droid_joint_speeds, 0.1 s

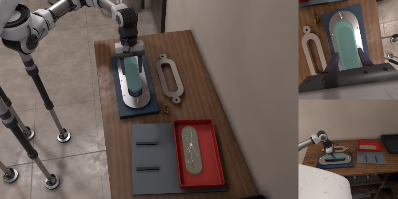R joints -70 87 77 121 79 85 21, 663 5 93, 10 -31 -95, -96 -29 0, 58. Torso joints 612. Camera 813 -803 990, -6 60 -80, 99 10 1

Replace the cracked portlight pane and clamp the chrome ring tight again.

[-0.06, -0.12, 0.20, 0.06, 0.19, -0.11, 0.05, 0.57, 0.000]
